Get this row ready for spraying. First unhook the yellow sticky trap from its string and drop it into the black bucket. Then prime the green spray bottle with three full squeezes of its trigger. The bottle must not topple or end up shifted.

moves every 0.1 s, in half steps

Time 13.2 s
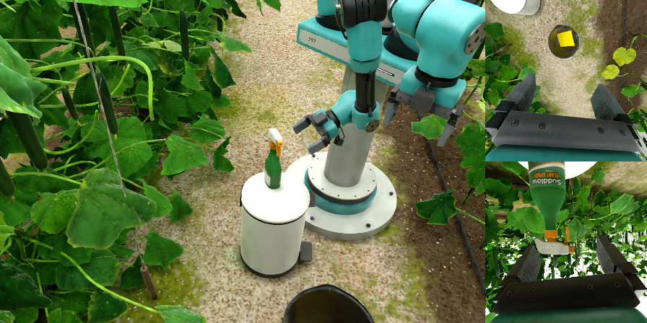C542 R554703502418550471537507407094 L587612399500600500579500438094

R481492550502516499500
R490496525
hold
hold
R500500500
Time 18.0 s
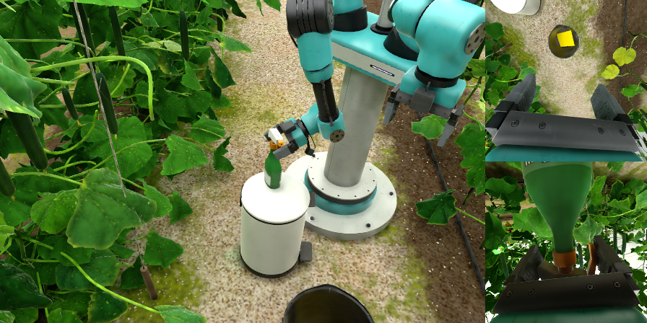C542 R529712504415548479527504404083 L587612399500600500579500438094

R498502507507500502490
R498502507507500502490
R498502505505500502490
R499502503503500501490
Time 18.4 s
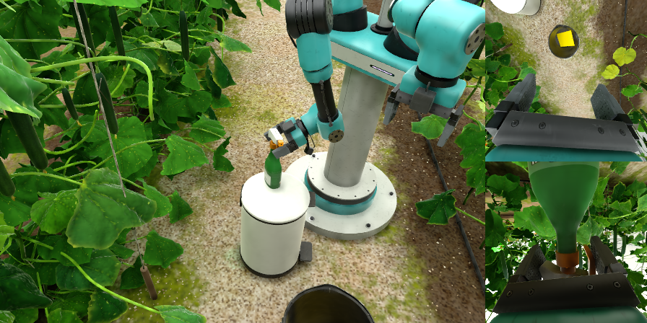C542 R529712505415548480527507404078 L587612399500600500579500438094

hold
hold
R501500497500500500510
R502500493497500499500
R503498492495500498500
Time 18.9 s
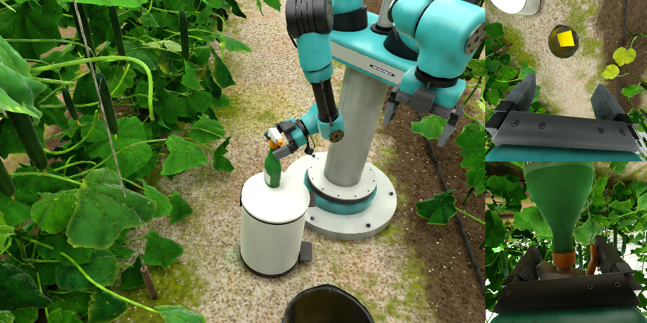C542 R529712505415548479527506404087 L587612399500600500579500438094

R502498493495500498500
hold
hold
hold
R499502503503500501494
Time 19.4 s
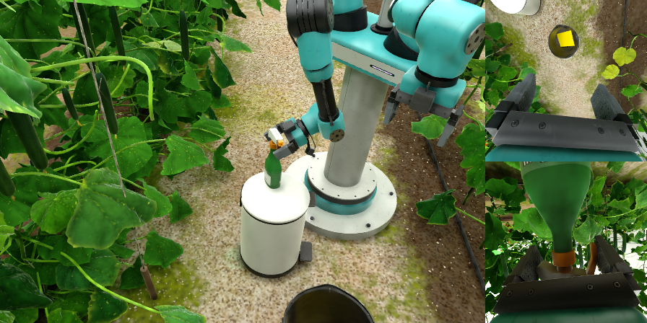C542 R529711504415548478527504404087 L587612399500600500579500438094

R498504505505500502480
R498502507507500502500
R498502505505500502500
R499500503503500501500
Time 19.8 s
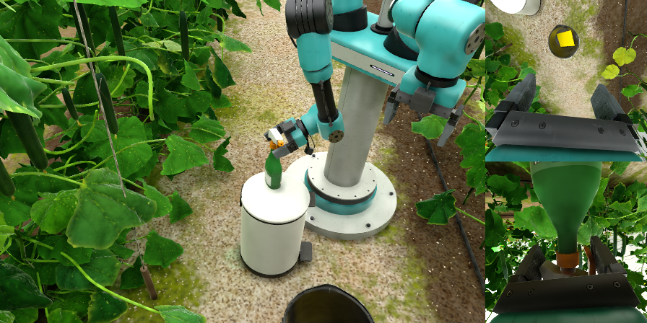C542 R529712505414548480527508404077 L587612399500600500579500438094

hold
hold
R501500497497500499510
R502498493493500498505
